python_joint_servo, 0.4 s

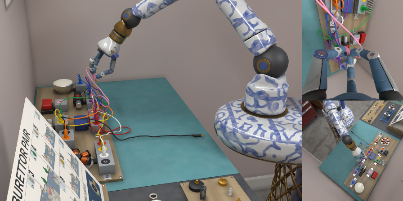R joints 39 38 25 88 10 25 -22, 688 -163 997, 59 11 -80, 81 -18 56, 14, tips 0 -28 147, 7 -2 142, -9 -2 142. Torso joints 538. Base. Camera 407 1186 1476, 4 -91 -41, -100 -4 1
arm.servo_j([0.679, 0.671, 0.441, 1.531, 0.168, 0.444, -0.388])
arm.gripper.move(0.014)
arm.move_thumb(0.000, -0.028, 0.147)
arm.move_index(0.007, -0.002, 0.142)
arm.move_middle(-0.009, -0.002, 0.142)
torso.move(0.538)
base.move(0.000, 0.000, 0.000)

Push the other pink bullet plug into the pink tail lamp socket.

arm.servo_j([0.540, 0.925, 0.417, 1.282, 0.097, 0.166, -0.455])
arm.move_thumb(0.000, -0.029, 0.147)
arm.move_index(-0.008, -0.004, 0.132)
arm.move_middle(0.007, -0.003, 0.132)
